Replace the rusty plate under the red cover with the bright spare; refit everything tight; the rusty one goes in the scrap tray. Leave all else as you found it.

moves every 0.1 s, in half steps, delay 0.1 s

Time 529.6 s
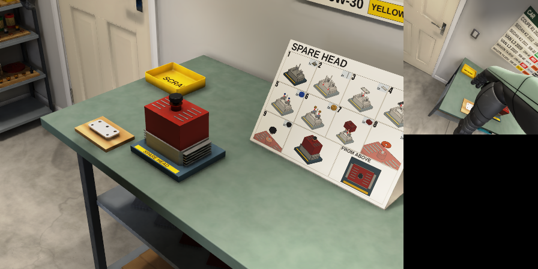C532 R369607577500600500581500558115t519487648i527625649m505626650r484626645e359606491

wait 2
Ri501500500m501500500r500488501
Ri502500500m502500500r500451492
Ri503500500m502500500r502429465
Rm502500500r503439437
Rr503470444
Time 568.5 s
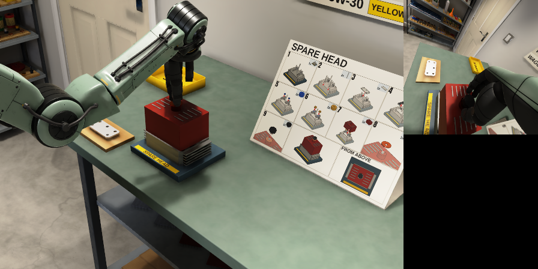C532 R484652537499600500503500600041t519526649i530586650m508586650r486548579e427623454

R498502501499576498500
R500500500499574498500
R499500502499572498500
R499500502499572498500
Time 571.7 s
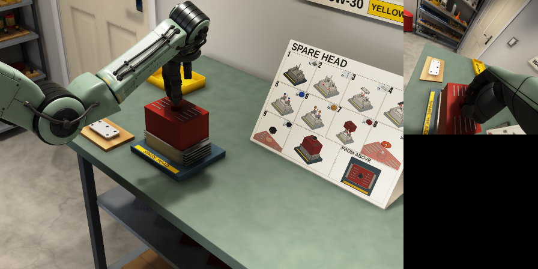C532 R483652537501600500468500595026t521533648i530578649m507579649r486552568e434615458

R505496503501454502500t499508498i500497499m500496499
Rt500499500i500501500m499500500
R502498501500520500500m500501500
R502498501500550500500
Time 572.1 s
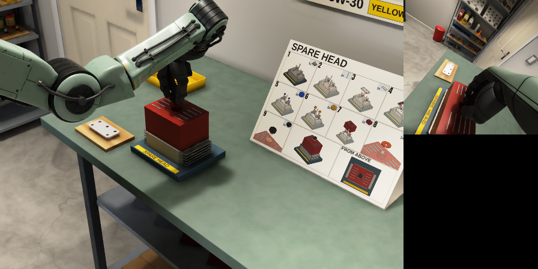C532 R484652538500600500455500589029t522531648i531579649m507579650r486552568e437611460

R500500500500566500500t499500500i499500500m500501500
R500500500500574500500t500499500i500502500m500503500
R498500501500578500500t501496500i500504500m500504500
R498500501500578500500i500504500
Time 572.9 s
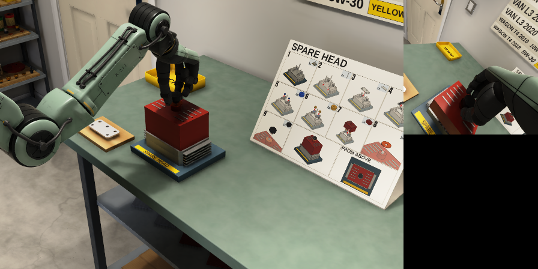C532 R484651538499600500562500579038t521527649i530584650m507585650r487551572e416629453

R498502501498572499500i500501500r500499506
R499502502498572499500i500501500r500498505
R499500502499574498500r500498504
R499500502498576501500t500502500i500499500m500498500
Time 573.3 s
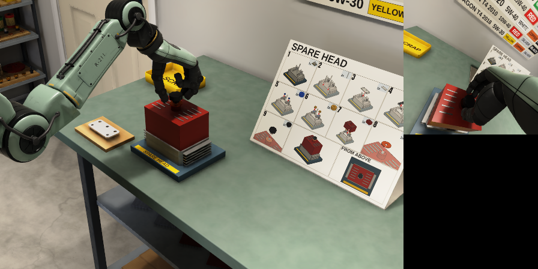C532 R484651538500600501594500534040t520527649i530585650m508586650r487549578e411629459

R501502502498578501500t500505500i500495500m500495500
R501500502498578499500i500491500r500500501
R498500501496578501500t500504500i500496500m500495500
R501500502496574501500t499500500i500496500m500495500
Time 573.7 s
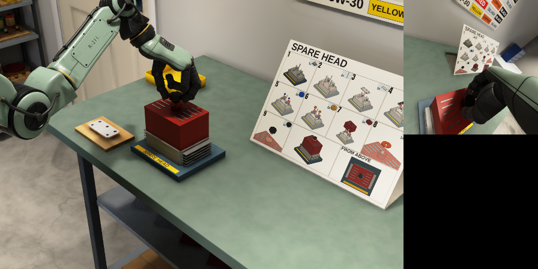C532 R484652538500600501597500474030t520531649i531579650m508581650r487548580e411620470

R500500500496546501500t500504499i500499500m500497499
R498500499498510501500t501514496i499495498m500493497r500500497
R498500499498470501500t503522494i499492497m499490495r500500496
R498498499500438500500t502516496i499494498m499492497
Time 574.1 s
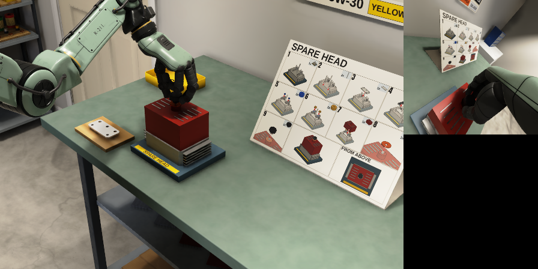C532 R484652538500600500593500464027t520533648i530578649m508580650r487549577e412618473

R499498498500424500500t501517496i499492498m499491497r500500497
R499498498500420500500t501519495i499490498m500489496r500500497
R501498498500420500500t500522493i499489497m500488495r500500497
R501498498502422499500t500522493i499488497r500501497
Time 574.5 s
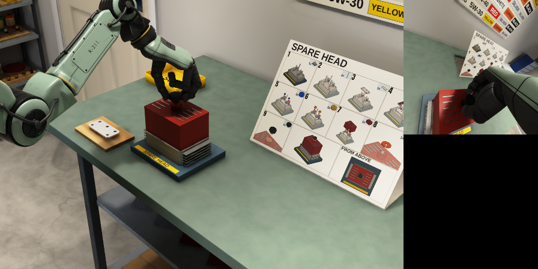C532 R484652538500600499597500523026t521533648i531578649m508580649r487549574e411627461

R501498498502426499500t500523493i498489497m500488496r500501497
R501498498502426499500r500501497
R502498499502426501500r500501497
R504498499501428502500
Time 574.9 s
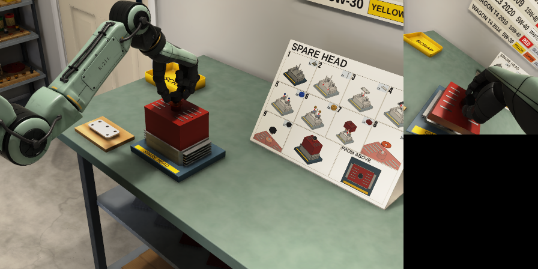C532 R483652538500600500569500572026t520533648i530578649m508580650r486550570e414630454

R504498499500428500500r500501498
R504498499502426501500
R504498499502424501500
R504498501501424502500
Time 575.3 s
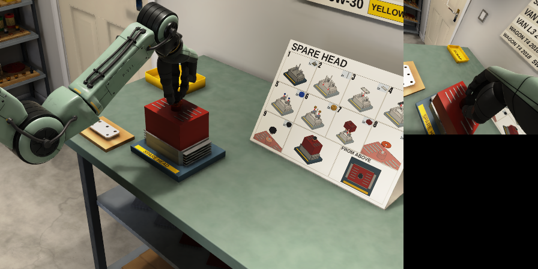C532 R483652537500600500520500598026t520533648i530578649m508580650r486551568e423626453

R504498501501422502500
R504498501501424502500
R505498503501426502500
R505496503501438502500
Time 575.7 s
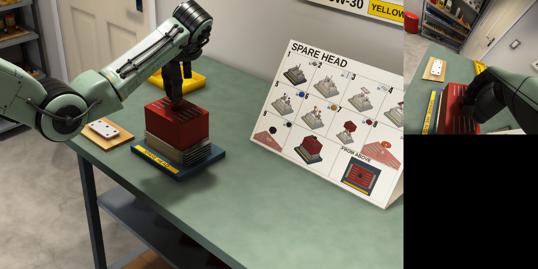C532 R484652537500600499463501593026t521533648i530578649m508579650r486551568e435614458

R505494503502466499500
R503490503
Rt498523493r500501499
hold
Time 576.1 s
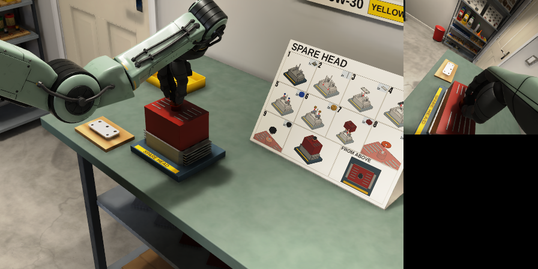C532 R484651537500600500449500586026t522533648i530578650m508579650r486552567e438610460

R503492503500500500500
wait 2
R503496503t498515496i499493498m500493497
R503498503500498500500t499504499i500498499m500498499
Rt500499500i500501500m500501500
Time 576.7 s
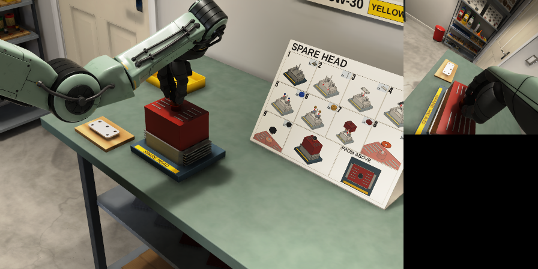C532 R484651537500600500449500586027t522532648i531578650m508580650r486552567e438609461

R503500503500504500500
R502500501500528500500i500501500m500501500
R500500500500552500500t499500500i500501500m500502500
R500500500500566500500t499497500i500504500m500504500
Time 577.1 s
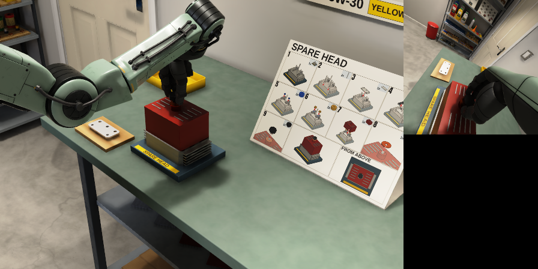C532 R484651538500600500467500595031t521530649i531580650m508581650r486552567e434615458

R498500501500574500500t499495500i499506500m500505500r500498504
R498500501500578500500t498495500i500505500r500497507
R498500501500578500500t499498500r500497508
R498500501500576500500t499500500r500498507
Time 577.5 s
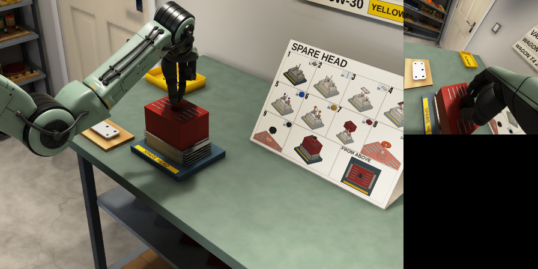C532 R484651538499600500525500597041t520525649i531586650m508586650r487549573e423626453

R498500501499574498500r500500506
R500502500499572498500r500500504
R500500500499572498500
R498500501498572499500
